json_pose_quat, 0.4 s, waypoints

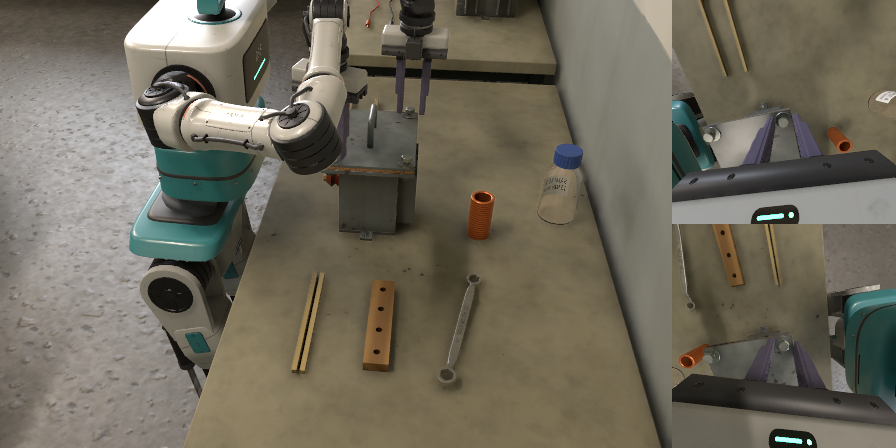R 301 -106 1091, 0 0 -100, -95 30 0, 35. L 444 95 1090, 0 0 -100, 100 -5 0, 35. Base. Camera 476 -1282 1784, -11 80 -59, 99 14 0
{"right": {"position": [0.301, -0.106, 1.091], "rotation": [0.000, 0.591, -0.806, 0.002], "gripper": 0.035}, "left": {"position": [0.444, 0.095, 1.090], "rotation": [0.000, -0.724, -0.690, 0.002], "gripper": 0.035}, "base": [0.000, 0.000, 0.000]}

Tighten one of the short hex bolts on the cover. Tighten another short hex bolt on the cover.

{"right": {"gripper": 0.000}, "left": {"gripper": 0.000}}
